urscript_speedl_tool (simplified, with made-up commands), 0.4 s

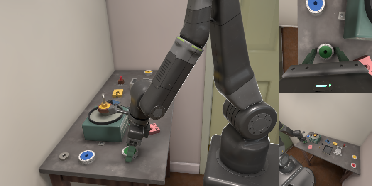R -73 529 632, -29 96 1, 4 0 100, 68. Base. Camera 1447, -3 44 90, 100 7 0

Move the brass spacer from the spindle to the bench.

speedl(in_tool([0.052, 0.010, -0.150, -0.04, 0.00, 0.11]), a=5)
rq_move(97)
set_base([0.000, 0.000, 0.000])
